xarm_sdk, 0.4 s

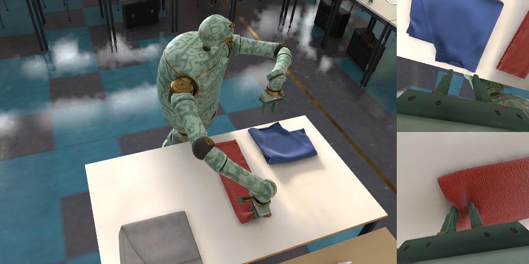R 550 -439 815, -9 10 -99, -70 70 14, 26. L 425 58 970, 0 0 -100, -66 -75 0, 45. Base. Camera 659 -1346 2150, -29 65 -70, 90 44 4
right.set_servo_cartesian([550.2, -438.8, 815.4, 172.1, 0.5, -134.9])
right.set_gripper_position(201)
left.set_servo_cartesian([425.0, 58.3, 970.0, 179.9, 0.3, -41.1])
left.set_gripper_position(349)
base.move(0.0, 0.0, 0.0)

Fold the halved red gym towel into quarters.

right.set_servo_cartesian([547.3, -436.4, 812.0, 170.8, 0.5, -135.0])
right.set_gripper_position(127)
left.set_servo_cartesian([425.6, 58.0, 969.7, 179.9, 0.4, -41.1])
base.move(0.2, 0.1, 0.0)
